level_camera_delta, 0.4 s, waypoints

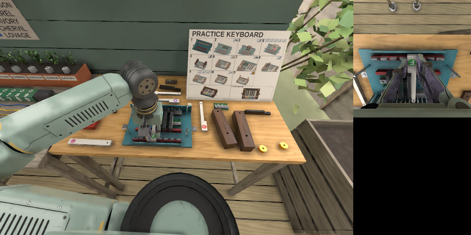R -87 446 275, 0 100 1, -100 0 4, 22. Base. Camera 496, 0 78 62, 100 0 0

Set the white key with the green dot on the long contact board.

R500499500500500500515
